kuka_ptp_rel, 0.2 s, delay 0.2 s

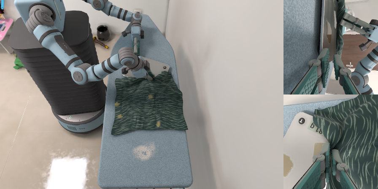R joints 42 43 83 52 -99 6, 516 -408 933, 47 18 -86, -6 -97 -24, 2. L joints 63 -21 11 71 -75 -14, 472 -200 915, -14 -97 -21, -7 -20 98, 11. Torso joints 282. Camera 379 -1061 1735, 8 56 -82, 99 -14 1

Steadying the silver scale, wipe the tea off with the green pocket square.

R: PTP_REL {A1 -0.07, A2 -0.18, A3 0.00, A4 -0.17, A5 0.08, A6 0.00}
R: GRIP(1.0)
L: GRIP(11.4)
